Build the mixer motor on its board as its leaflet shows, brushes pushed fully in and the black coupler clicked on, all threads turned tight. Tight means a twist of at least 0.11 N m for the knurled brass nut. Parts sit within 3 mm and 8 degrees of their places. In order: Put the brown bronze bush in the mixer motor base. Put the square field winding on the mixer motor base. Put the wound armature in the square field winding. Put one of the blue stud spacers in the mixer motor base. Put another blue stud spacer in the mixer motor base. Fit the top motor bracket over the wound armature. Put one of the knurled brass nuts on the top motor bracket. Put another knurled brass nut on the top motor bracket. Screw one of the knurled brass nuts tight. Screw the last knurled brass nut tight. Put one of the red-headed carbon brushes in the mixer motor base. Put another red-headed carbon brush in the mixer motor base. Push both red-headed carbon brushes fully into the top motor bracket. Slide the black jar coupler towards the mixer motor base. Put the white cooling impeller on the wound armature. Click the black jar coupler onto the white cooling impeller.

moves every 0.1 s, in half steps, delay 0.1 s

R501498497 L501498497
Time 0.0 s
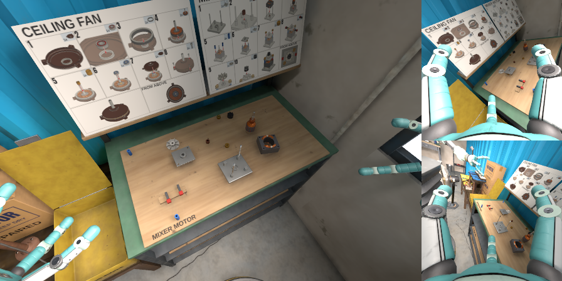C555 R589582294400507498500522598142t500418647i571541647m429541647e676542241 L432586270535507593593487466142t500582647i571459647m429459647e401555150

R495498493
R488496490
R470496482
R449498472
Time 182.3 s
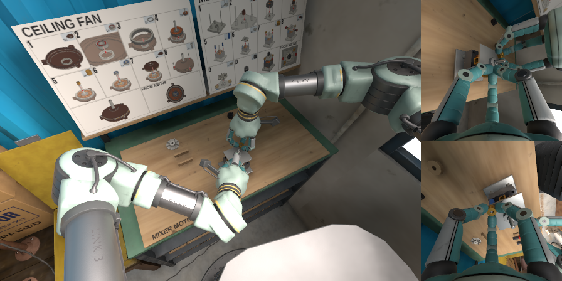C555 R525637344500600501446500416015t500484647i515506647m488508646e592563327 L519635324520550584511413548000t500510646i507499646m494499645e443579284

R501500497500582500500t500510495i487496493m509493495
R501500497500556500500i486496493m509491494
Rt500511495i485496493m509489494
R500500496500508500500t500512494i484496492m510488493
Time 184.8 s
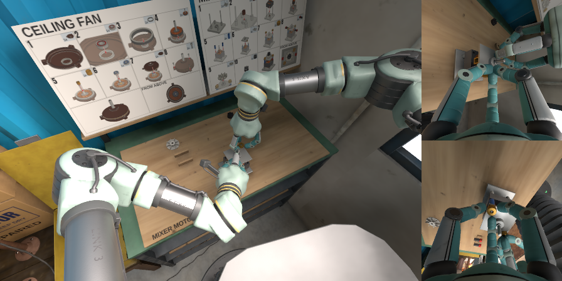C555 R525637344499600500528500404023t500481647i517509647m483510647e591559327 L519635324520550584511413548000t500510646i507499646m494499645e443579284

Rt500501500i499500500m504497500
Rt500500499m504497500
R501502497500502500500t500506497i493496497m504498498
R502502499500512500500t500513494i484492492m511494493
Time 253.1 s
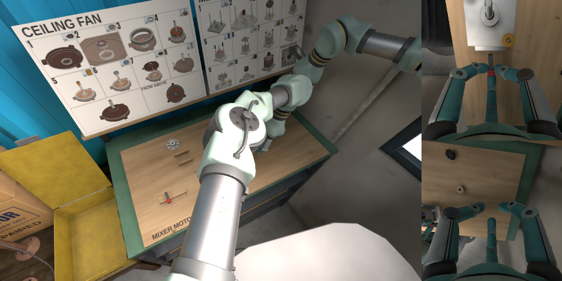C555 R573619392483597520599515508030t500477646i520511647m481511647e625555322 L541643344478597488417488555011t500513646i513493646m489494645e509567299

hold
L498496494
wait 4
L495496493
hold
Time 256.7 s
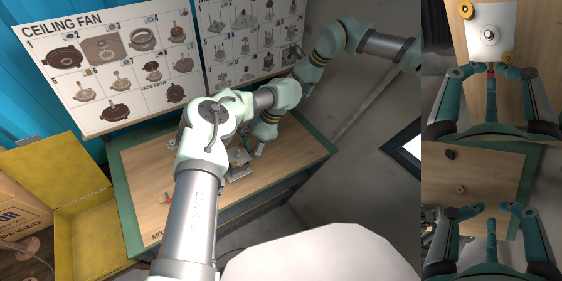C555 R574619392483597520599515508030t500477646i520511647m481511647e625555322 L536643341482598489419492558023t500518646i517490646m483489646e497565301

L499482496
L499480496
L499482496
L499488496
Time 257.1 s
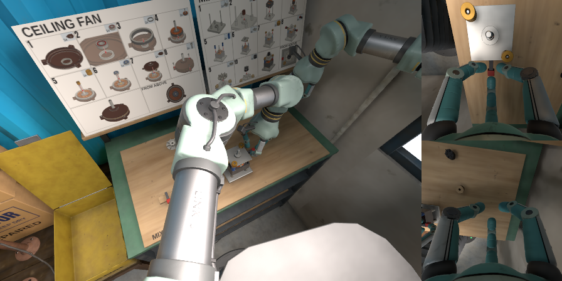C555 R574619392483597520599515508030t500477646i520511647m481511647e625555322 L536640341482598489419492558023t500518646i517490646m483489646e497564301

Lt500502500i501500500m499500500
Li501500501m499500501
Lt500502501
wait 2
L499472496502498499500i501499500m499500500
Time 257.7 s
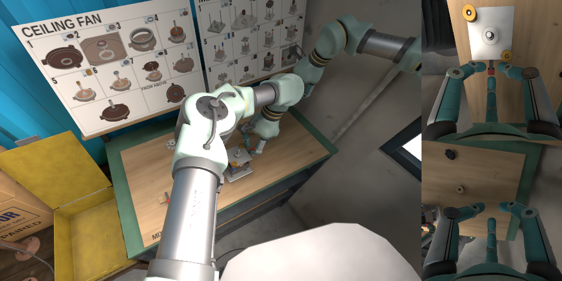C555 R574619392483597520599515508030t500477646i520511647m481511647e625555322 L536639341482598489419492558026t500521647i518490647m482489647e497563301

L499446496504496499500
L496422495508492499500e485442501
L490418491511488500500e478430498
L477426485511486500500e464436496
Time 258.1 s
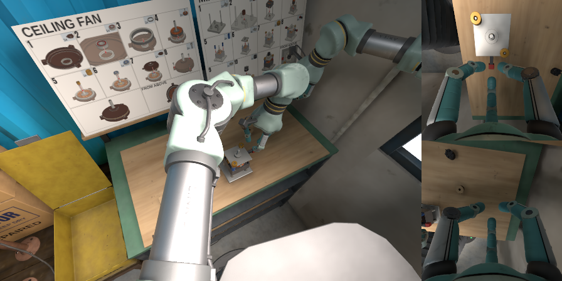C555 R574619392483597520599515508030t500477646i520511647m481511647e625555322 L536630341483598492417490555027t500521647i519489647m481489647e494557301

L463444476510486498500
L445468467512486498500
L429490459512486498500
L413510450510486498500
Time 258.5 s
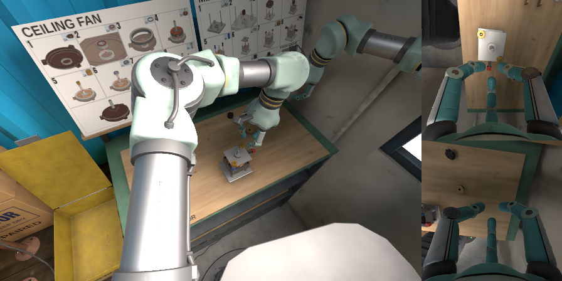C555 R574619392483597520599515508030t500477646i520511647m481511647e625555322 L529621337484599498413487547027t500521647i519489647m481489647e484545300

L403522443510486498500
L398530440510486498500
L397532438510486498500
L398532440510486498500
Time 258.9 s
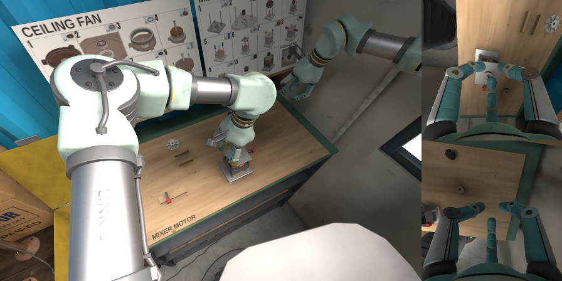C555 R574619392483597520599515508030t500477646i520511647m481511647e625555322 L511625327485599504408485537027t500521647i519489647m481489647e463543295

L398534440512486498500
L398534440512486498500
L397532438509486496500
L398530440509486496500
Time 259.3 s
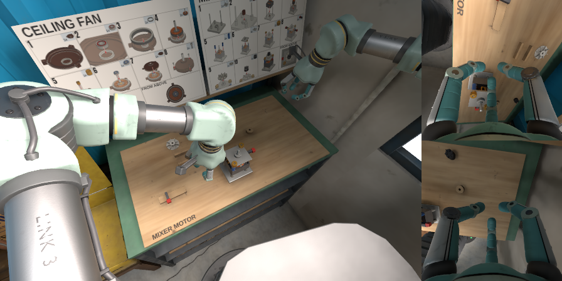C555 R574619392483597520599515508030t500477646i520511647m481511647e625555322 L491632317486599510405484527027t500521647i519489647m481489647e443545286

L398532440511486496500
L401536443512486498500
L409538447512486498500
L428542457509486496500
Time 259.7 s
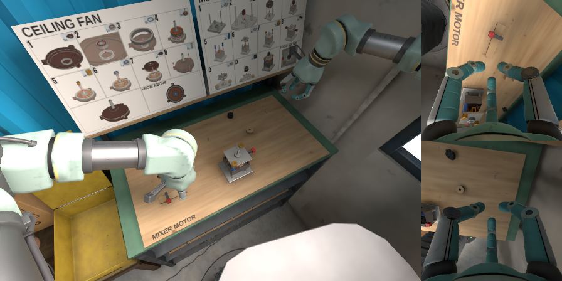C555 R573619392483597520599515508030t500477646i520511647m481511647e625555322 L472639307488598516403485518027t500521647i519489647m481489647e424551271

L447548467509486496500
L471552479509488496500
L488550490509490496500
L497538497507492497500
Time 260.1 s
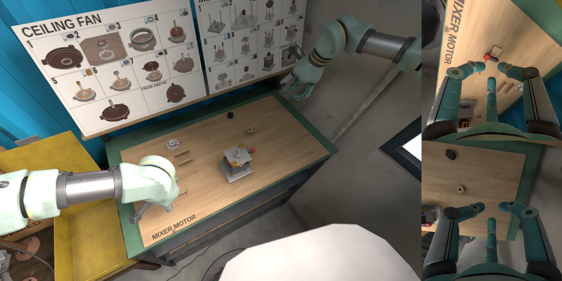C555 R573619392484597520599515508030t500477646i520511647m481511647e625555322 L463648301489597521401487508027t500521647i519489647m481489647e415560259

L499522498504494499500
L501508497
hold
hold
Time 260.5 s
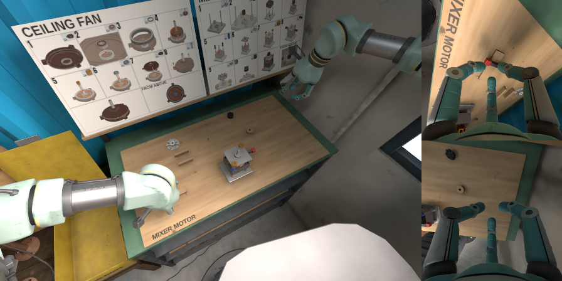C555 R573619392484597520599515508030t500477646i520511647m481511647e625555322 L463653301489597523401488505027t500521647i519489647m481489647e414564257

L502498499
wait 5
L502498499
hold
hold
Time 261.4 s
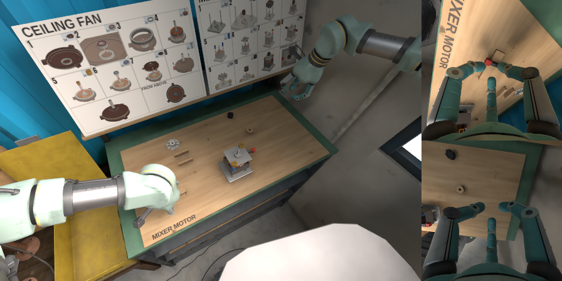C555 R573619392484597520599515508030t500477646i520511647m481511647e625555322 L463653301489597523401488505027t500521647i519489647m481489647e414564258

hold
L502508499
L502518499
L501532502
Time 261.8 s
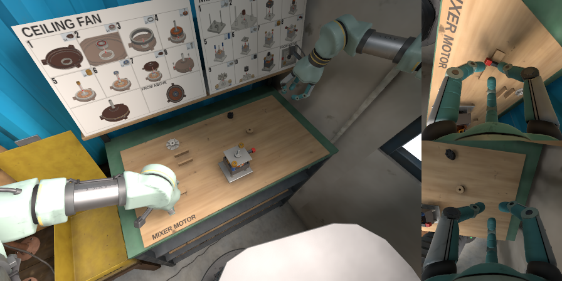C555 R573619392484597520599515508030t500477646i520511647m481511647e625555322 L463654302489597523401488505027t500521647i519489647m481489647e414565258

L500538500503500501500
L502534499
L501522497
hold
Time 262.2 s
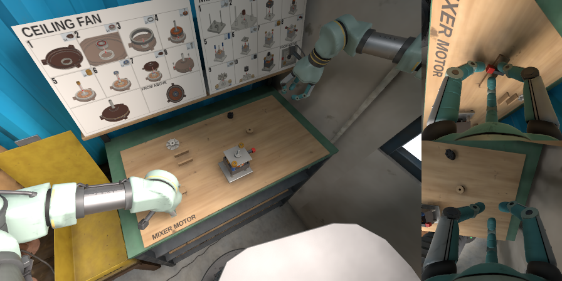C555 R573619392484597520599515508030t500477646i520511647m481511647e625555322 L463661302488597523401487505027t500521647i519489647m481489647e416570259

hold
L501498497
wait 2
Lt500494500i495503500m504502500
hold
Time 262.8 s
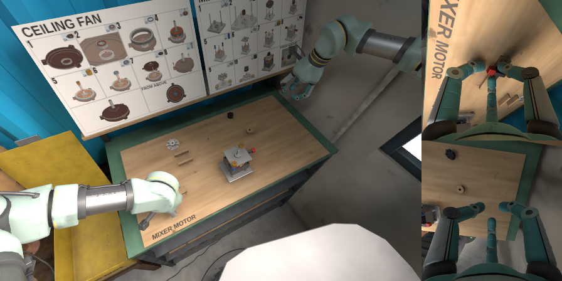C555 R573619392484597520599515508030t500477646i520511647m481511647e625555322 L463662302488596524401487505027t500521647i519489647m481489647e416571259

Lt500494500i495503500m504502500
Lt500496500i495503500m505503500
Lt500496498i496502498m503502498
Lt500491495i489506493m510506494
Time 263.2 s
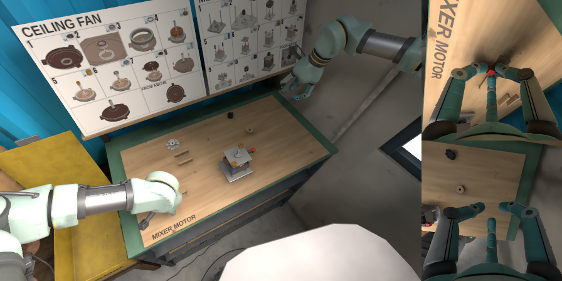C555 R573619392484597520599515508030t500477646i520511647m481511647e625555322 L463661302488596524401487505016t500516647i514492648m486492647e416571259

Lt500486492i483510489m515508490
Lt500491495i488508493m511506494
Lt500491496
hold
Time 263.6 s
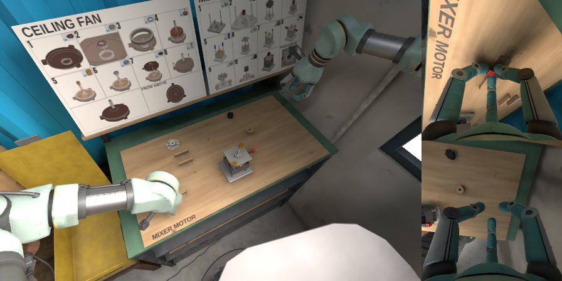C555 R573619392484597520599515508030t500477646i520511647m481511647e625555322 L463662302488596524401487505012t500513646i512493646m488493645e416571259

hold
L499492498
L502486499
L508476503497506499500
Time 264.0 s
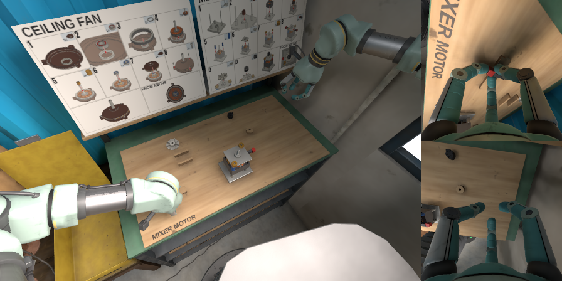C555 R573619392484597520599515508030t500477646i520511647m481511647e625555322 L463661302488596524401487505012t500514646i512493646m488493645e416571259

L515472507497514499500
L527472513496526500500
L535476519496536500500
L541478523494540500500
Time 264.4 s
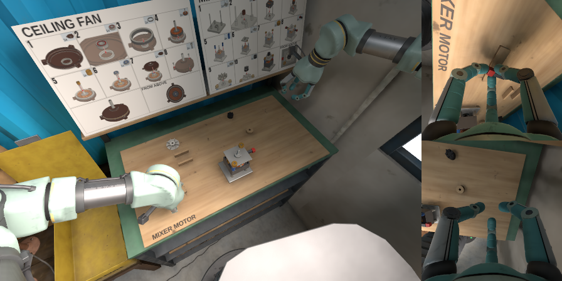C555 R573619392484597520599515508030t500477646i520511647m481511647e625555322 L467657304491597523402488516012t500514646i512493646m488493645e416567260

L541478523494542500500
L541478523496542500500
L540478521496542500500
L540478521497542499500
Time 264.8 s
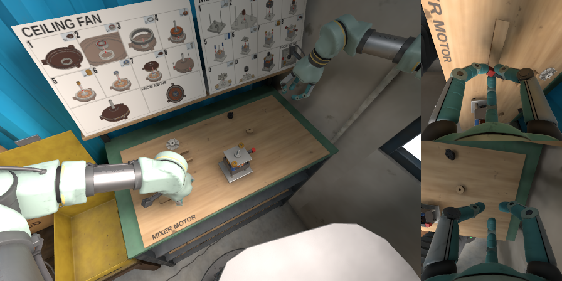C555 R573619392484597520599515508030t500477646i520511647m481511647e625555322 L475653309498598521410489542012t500514646i512493646m488493645e420564266

L540478521497542499500
L541478523499542498500
L541478523499542498500
L540478521499540498500
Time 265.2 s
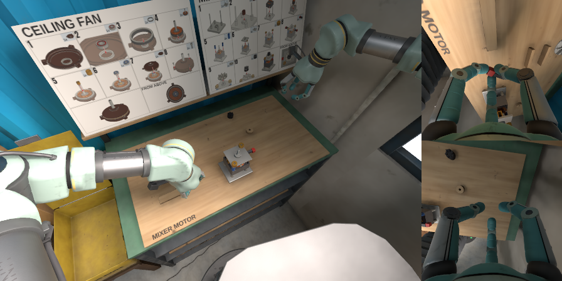C555 R573619392484597520599515508030t500477646i520511647m481511647e625555322 L482649313504598519425490565012t500514646i512493646m488493645e424562271

L540478521499542498500
L540478521501542497500
L541478523500542496500
L540480521501542497500
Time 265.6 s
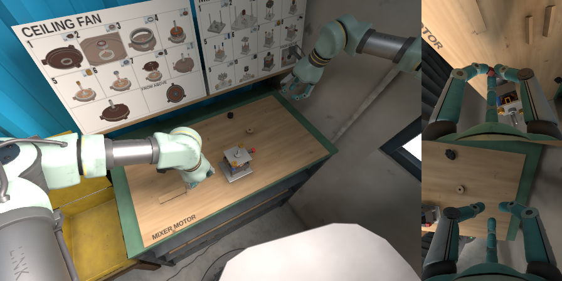C555 R573619392483597520599515508030t500477646i520511647m481511647e625555322 L490646317510598517445491583012t500514646i512493646m488493645e428560275

L540478521503542497500
L538480520503542497500
L538484520505540496500
L535490519505540496500
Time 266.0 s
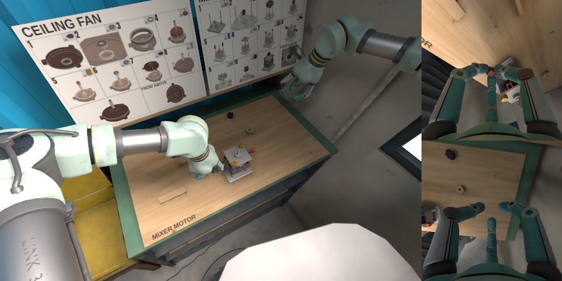C555 R573619392483597520599515508030t500477646i520511647m481511647e625555322 L498642322516598514470491595012t500514646i512493646m488493645e432559278

L532496516505540496500
L524500512505538496500
L518504508505532496500
L513504506504522499500
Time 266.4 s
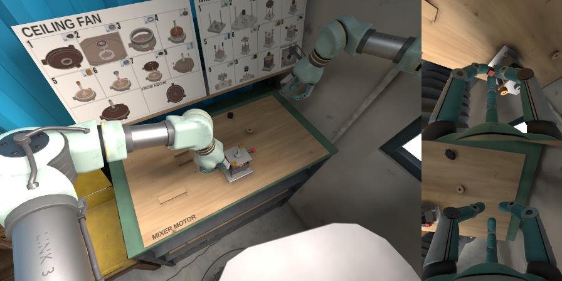C555 R574619392483597520599515508030t500477646i520511647m481511647e625555322 L504642325522597512494489599012t500514646i512493646m488493645e435561281

L507502502502514499500
L504500499
hold
hold
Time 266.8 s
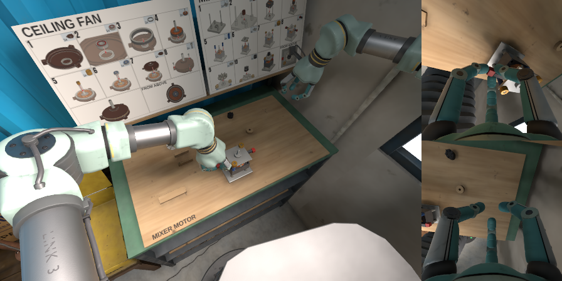C555 R574619392483597520599515508030t500477646i520511647m481511647e625555322 L505643326524597511503488599012t500514646i512493646m488493645e436563282

hold
L504498499497498503500
L507498502494498507500
L510496503
L510498503
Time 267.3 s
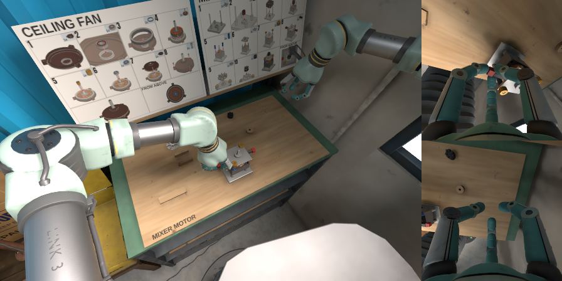C555 R573619392483597520599515508030t500477646i520511647m481511647e625555322 L506643326521597509502490599012t500514646i512493646m488493645e438563283

L509498501498500501500
L510498503t500490495i486508492
L510496503t500489494i484510490m511508494
L511496502t500488493i482511488m513509492
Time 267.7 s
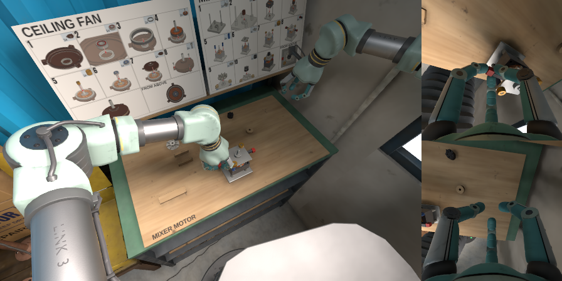C555 R573619392484597520599515508030t500477646i520511647m481511647e625555322 L507643327520598508502491600012t500513646i513492646m489492645e440562285

Lt500488494i480512488
L508496499i480512487m513510492
Li481512488
hold
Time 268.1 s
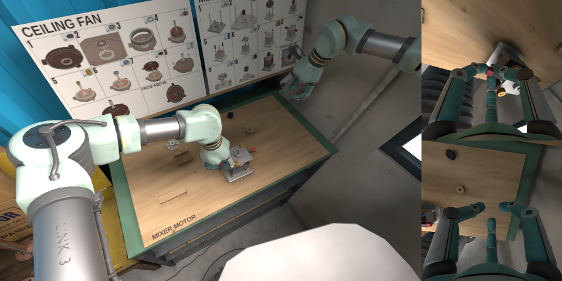C555 R573619392484597520599515508030t500477646i520511647m481511647e625555322 L507643327520598508502491600011t500512645i513492647m489492645e440562285

hold
L500496496i480512487m513509492
L495496493500500500500
L495496493495498504500
L499494496490496508500e523482517
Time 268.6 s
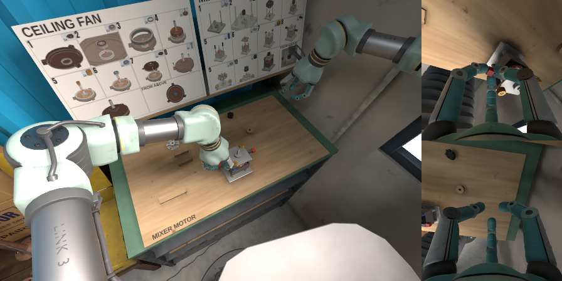C555 R573619392484597520599515508030t500477646i520511647m481511647e625555322 L507643327520598508502492600011t500513646i513492646m489493645e440562285

L502496499485496512500t500490495i484510490m511507494
L502496499485496512500t500492496i486508492m509505496
hold
hold
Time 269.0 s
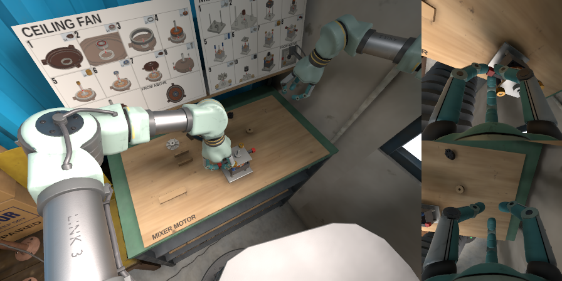C555 R574619392483597520599515508030t500477646i520511647m481511647e625555322 L507643327513599500500500600012t500513646i512492646m488493646e445559288

L499498496498500501500m510506495
hold
hold
hold
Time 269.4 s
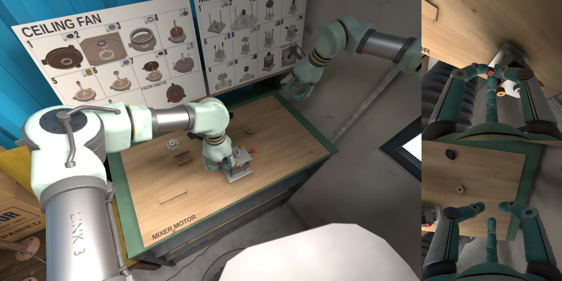C555 R574619392483597520599515508030t500477646i520511647m481511647e625555322 L507643326512599498500502600012t500513646i512492646m488493646e446558289

L497500499502504495500
L497500499503506490500
L499500498501506491500
L502498499
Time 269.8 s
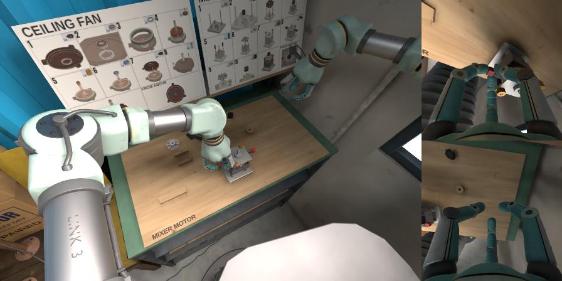C555 R574619392483597520599515508030t500477646i520511647m481511647e625555322 L507643327516599499502501600012t500513646i512492646m488493646e445560288

L504498500
L507498502
Li486509491m511506494
hold
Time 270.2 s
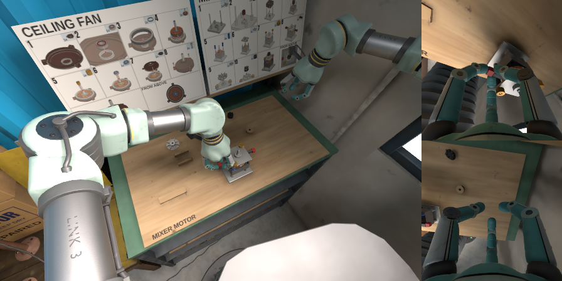C555 R573619392483597520599515508030t500477646i520511647m481511647e625555322 L507643327517599498503501600012t500513646i513492646m488493646e444560288

Lt500490495i483511489m512507493
Lt500489494i481511487m513508491
Lt500488494i480512487m514509491
R497500493498502501500t500504500i496498500m504498500
R494502485495504504500 Li481511487
R484510470491508510500t500504500i496498500m504497500
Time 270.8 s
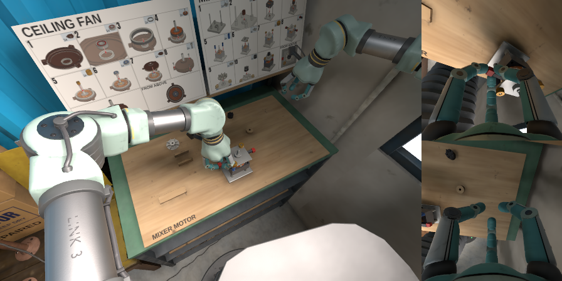C555 R573620391483597520599516507026t500479646i519511647m482510647e625555322 L507643327517599498503501600011t500513645i513492646m489493645e445560288

R476518454485512516500t500504500i495497500m504497500
R468526439478516521500t500504500m504497500
R464530432472520523500t500504500i495497500m505498500
R461532431470520522500t500504500i495497500m505498500
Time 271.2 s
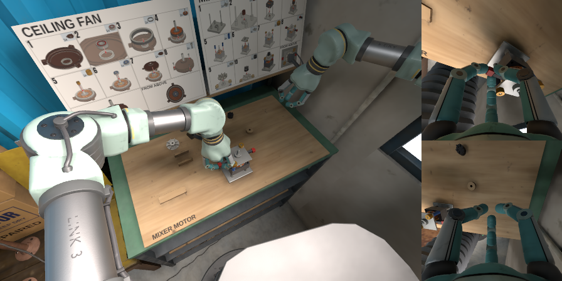C555 R568624382474596511596526496015t500484646i513508647m487507647e628558322 L507643327517599498503501600011t500513645i513492646m489493645e445560288

R461532431470520522500t500504501i495497500m505498500
R460532429467520521500t500504501i495497500m505497500
R462532429467520521500t500505500i495497500m505497500
R462532429467520521500t500506500i495497500m505497500
